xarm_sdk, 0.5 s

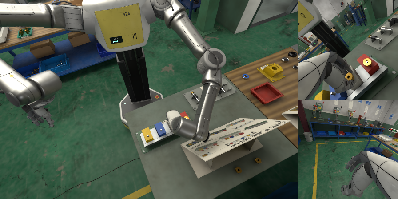R 541 -401 337, 35 -13 -93, -49 -87 -7, 51, tips 13 17 134, 26 84 135, 7 84 136, -11 43 71. L 572 179 108, 0 -1 -100, 100 9 0, 21, tips 15 -31 134, 26 -67 135, 7 -70 135, -10 -44 64. Base. Camera 886 42 880, -55 3 -84, 19 98 -9
right.set_servo_cartesian([541.2, -400.9, 337.0, -175.9, -21.6, -30.6])
right.set_gripper_position(415)
right.move_thumb(13.1, 17.3, 133.7)
right.move_index(26.0, 84.1, 135.5)
right.move_middle(6.8, 84.2, 135.6)
right.move_ring(-10.9, 43.3, 71.3)
left.set_servo_cartesian([572.3, 179.0, 107.9, 179.9, 0.5, 95.3])
left.set_gripper_position(171)
left.move_thumb(15.4, -31.4, 134.1)
left.move_index(25.6, -67.2, 135.0)
left.move_middle(7.2, -69.6, 135.1)
left.move_ring(-10.3, -43.7, 64.0)
base.move(0.0, 0.0, 0.0)

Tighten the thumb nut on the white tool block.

right.set_servo_cartesian([541.0, -401.8, 337.0, -175.9, -21.6, -30.6])
right.set_gripper_position(413)
right.move_thumb(12.9, 17.6, 133.7)
right.move_index(26.0, 84.8, 135.5)
right.move_middle(7.1, 84.5, 135.6)
right.move_ring(-10.9, 43.7, 70.5)
left.set_servo_cartesian([571.8, 177.5, 107.9, 180.1, -0.1, 36.5])
left.set_gripper_position(50)
left.move_thumb(16.4, -47.3, 129.1)
left.move_index(24.4, -60.1, 133.1)
left.move_middle(6.3, -61.6, 132.2)
left.move_ring(-10.9, -45.1, 61.0)
base.move(0.0, -0.1, 0.0)
